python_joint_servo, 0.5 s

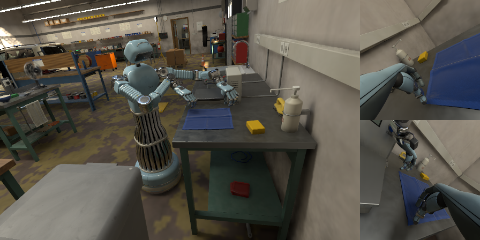R joints 79 6 -63 112 18 -114 83, 453 182 927, 5 1 -100, 99 14 5, 32, tips 16 64 127, 25 114 127, 6 113 127, -11 115 122, -28 117 106. L joints 35 73 -14 94 66 -53 13, 639 370 928, 5 -1 -100, -99 14 -5, 33, tips 16 -64 127, 25 -114 127, 6 -114 127, -11 -114 122, -28 -116 107. Torso joints 314. Camera 1452 -525 1417, -77 46 -44, 56 82 -12
right.servo_j([1.373, 0.109, -1.091, 1.951, 0.307, -1.994, 1.456])
right.gripper.move(0.032)
right.move_thumb(0.016, 0.064, 0.127)
right.move_index(0.025, 0.114, 0.127)
right.move_middle(0.006, 0.113, 0.127)
right.move_ring(-0.011, 0.115, 0.122)
right.move_little(-0.028, 0.117, 0.106)
left.servo_j([0.618, 1.278, -0.242, 1.644, 1.158, -0.916, 0.228])
left.gripper.move(0.033)
left.move_thumb(0.016, -0.064, 0.127)
left.move_index(0.025, -0.114, 0.127)
left.move_middle(0.006, -0.114, 0.127)
left.move_ring(-0.011, -0.114, 0.122)
left.move_little(-0.028, -0.116, 0.107)
torso.move(0.314)

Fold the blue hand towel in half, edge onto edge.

right.servo_j([1.409, 0.144, -1.225, 1.938, 0.352, -1.922, 1.590])
right.move_thumb(0.016, 0.065, 0.127)
right.move_index(0.025, 0.113, 0.127)
right.move_middle(0.006, 0.114, 0.127)
left.servo_j([0.552, 1.253, -0.248, 1.648, 1.121, -0.854, 0.228])
left.gripper.move(0.032)
left.move_little(-0.028, -0.117, 0.107)
torso.move(0.315)
